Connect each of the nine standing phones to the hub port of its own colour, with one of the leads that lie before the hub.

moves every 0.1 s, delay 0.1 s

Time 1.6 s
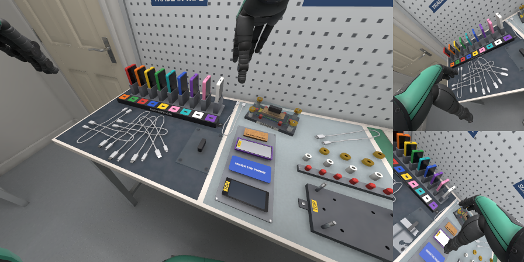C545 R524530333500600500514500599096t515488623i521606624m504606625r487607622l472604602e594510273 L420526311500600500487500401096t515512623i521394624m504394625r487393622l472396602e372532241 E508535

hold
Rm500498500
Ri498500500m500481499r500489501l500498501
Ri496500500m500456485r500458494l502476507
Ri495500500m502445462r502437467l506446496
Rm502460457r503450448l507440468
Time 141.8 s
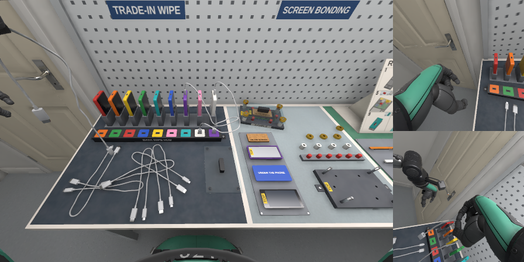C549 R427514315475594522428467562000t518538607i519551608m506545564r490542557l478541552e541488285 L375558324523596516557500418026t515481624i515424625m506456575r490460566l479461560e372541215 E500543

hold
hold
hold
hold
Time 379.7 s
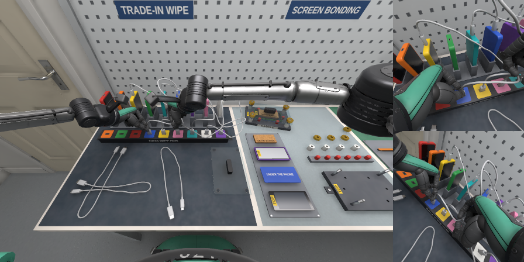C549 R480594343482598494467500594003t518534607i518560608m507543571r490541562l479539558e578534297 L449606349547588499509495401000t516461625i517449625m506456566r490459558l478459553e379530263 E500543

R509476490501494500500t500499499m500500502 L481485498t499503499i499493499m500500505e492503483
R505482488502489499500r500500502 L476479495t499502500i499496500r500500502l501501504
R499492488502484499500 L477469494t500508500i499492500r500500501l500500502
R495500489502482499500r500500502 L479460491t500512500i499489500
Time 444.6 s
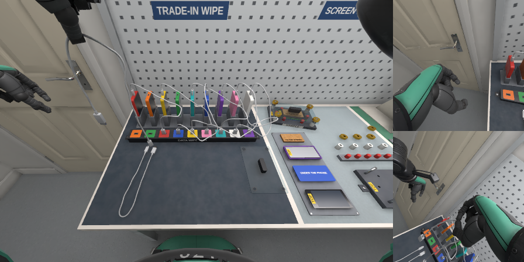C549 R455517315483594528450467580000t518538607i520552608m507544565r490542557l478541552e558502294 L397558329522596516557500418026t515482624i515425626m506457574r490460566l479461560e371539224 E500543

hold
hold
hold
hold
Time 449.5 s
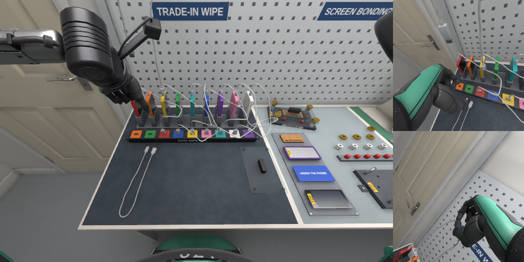C549 R467493355464582544447443563000t518538607i520552608m507544565r490542557l478541552e569508295 L461562332521596517564500423026t515482624i515425626m506457574r490460566l479461560e388511271 E500543

hold
L503499506500498500500
L507499512500496500500
L511499521501493500500
L513499526501491501500
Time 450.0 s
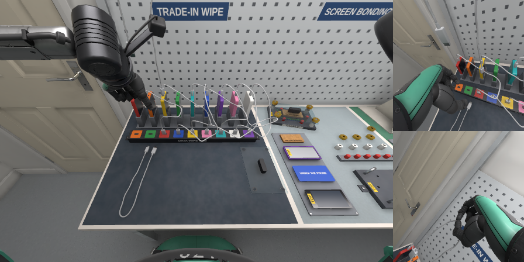C549 R467493355464582544447443563000t518538607i520552608m507544565r490542557l478541552e569508296 L463561336520596518567500426026t515482624i515425626m506457574r490460566l479461560e391511273 E500543

L514499528501490501500
L513499527501491501500e528493521
L511499524501493500500e524493516
L509499520501495500500t500496500i500504500e519498513
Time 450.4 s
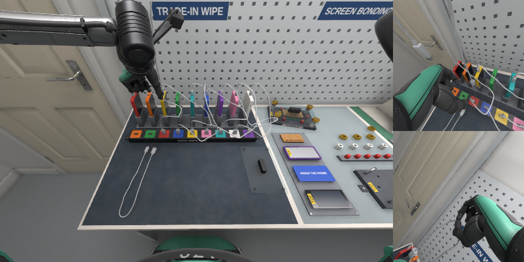C549 R467492355464582544447443563000t518538607i520552608m507544565r490542557l478541552e569507295 L468561347516596521576502435026t515482624i515425626m506457574r490460566l479461560e401508282 E500543

L508498517t500494500i500506500e515499510
R500500499 L506500514t500494500i500506500
L504499510i500503499
L502500507t501493499i501507499m500500498r500500499l500500498
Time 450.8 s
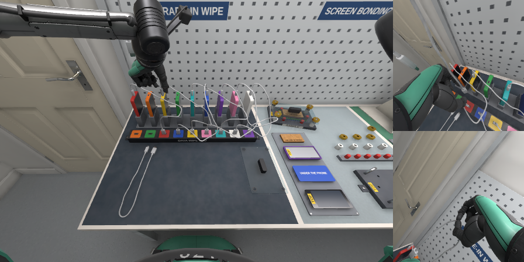C549 R467492355464582544447443563000t518538607i520552608m507544565r490542557l478541552e569507295 L471561353516596522578502437017t515476624i515431626m506457574r490460566l479461560e407507287 E500543

L501499503t501500500i500502500m500499500r499500500l501500500
Lt500497499i500505499r500500499l500500499
Lt499502500i499497500m500500501r500500501l500500501
Lm500500501
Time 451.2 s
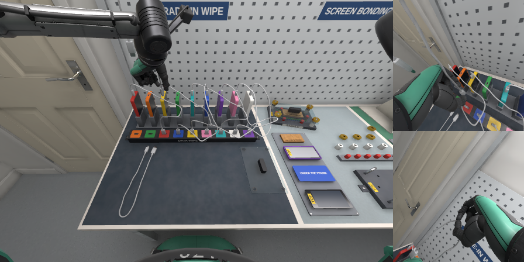C549 R467492355464582544447443563000t518538607i520552608m507544565r490542557l478541552e569507295 L472561355516596522578502437012t515473624i515435625m506456574r490460565l479461559e408507287 E500543

L500500500t500500501i500500501
L500501500t500498500i500502500
L499502499t501493499i501507499m500500497r500500498l500499498
Lt500496500i500504500m499500500r500499500l501500500
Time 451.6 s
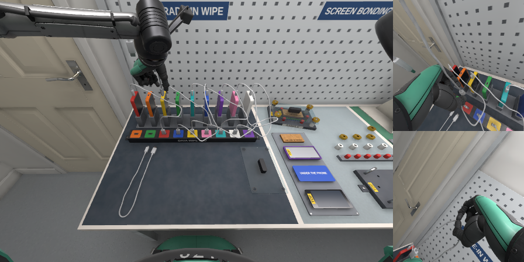C549 R467492355464582544447443563000t518538607i520552608m507544565r490542557l478541552e569508295 L472561355516596523578502437012t515472624i515434625m507456574r490460566l479461560e408507287 E500543

Lt500497500i500503500m500500501
Lt500498501i500502501r500500501l500500501
Lt500497500i500504500
Lt499496500i500504500
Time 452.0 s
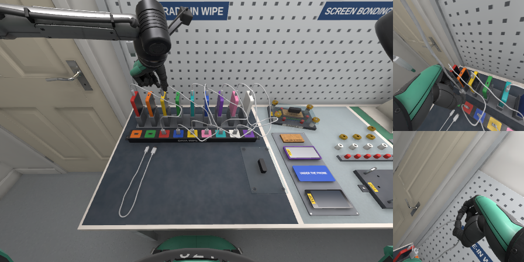C549 R467492355464582544447443563000t518538607i520552608m507544565r490542557l478541552e569508295 L472562354516596523578502437006t515468624i516439626m507456574r490460566l479461560e408508287 E500543

Lt500496500i501505500
Lt500496500i501505500
Lt500496500i500505500
Lt500496500i500505500
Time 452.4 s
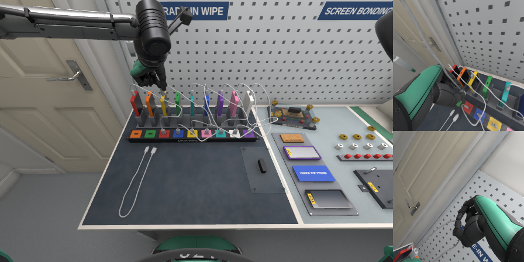C549 R467492355464582544447443563000t518538607i520552608m507544565r490542557l478541552e569508295 L472562354516596523578502437000t515463624i516445626m507456574r490460566l478461560e408508287 E500543

Lt500496500i501505499
Lt500495500i501506499
Lt500494500i501506499
Lt500493499
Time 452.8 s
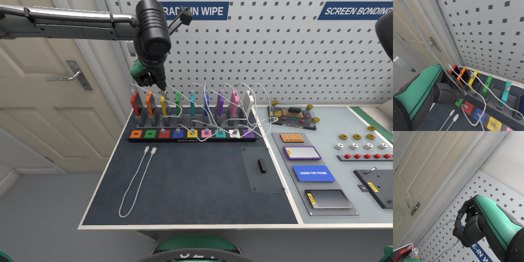C549 R467492355464582544447443563000t518538607i520552608m507544565r490542557l478541552e569507295 L472562354516596523578502437000t515461625i517447626m507456574r490460566l478461560e408508287 E500543

Lt500493499
Lt500494498
Lt501489496i502511496m500500498r500500498l501500498
Lt501485494i502515494m500500497r500500497
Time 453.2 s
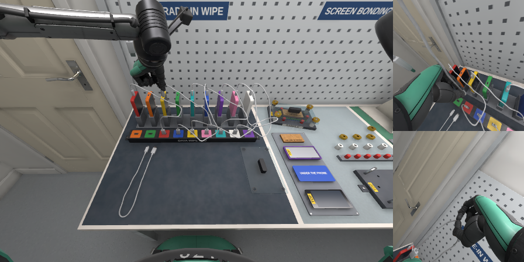C549 R467492355464582544447443563000t518538607i520552608m507544565r490542557l478541552e569508295 L472562354516596523578502437000t515461626i517447626m507456574r490460566l478461560e408508287 E500543

Lm500500497r500500497l501500497
Lt501483495i503514495m500500497r500500497
Lm500500497r500500497l500500498
Lt501485495i502513495m500500497r500500497l500500498
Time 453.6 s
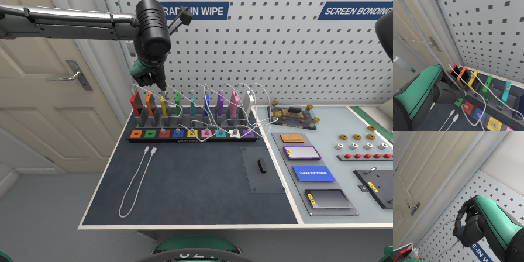C549 R467492355464582544447443563000t518538607i520552608m507544565r490542557l478541552e569508295 L472562354516596523578502437000t516460626i518447626m507456570r490460562l479461556e408508287 E500543

Lt499487496i499512496m500500497r500500497l500500498
Lm500500497r500500497l500499498
Lm500500497l500499498
Lm500500497r500499498l500499498
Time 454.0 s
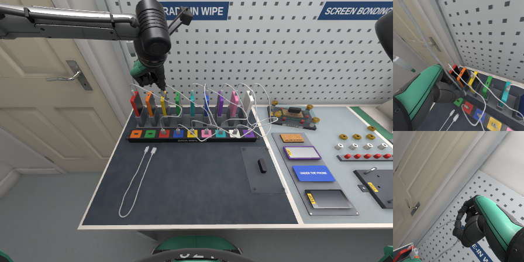C549 R467492355464582544447443563000t518538607i520552608m507544565r490542557l478541552e569508295 L472562354516596523578502437000t515460625i516446626m507456566r490460559l479460554e408508287 E500543

R499500500 Ll500499498
R491504504 Lm500499498
R482508508 L500500500500499500500r499499499
R474510513 L501500502500498500500
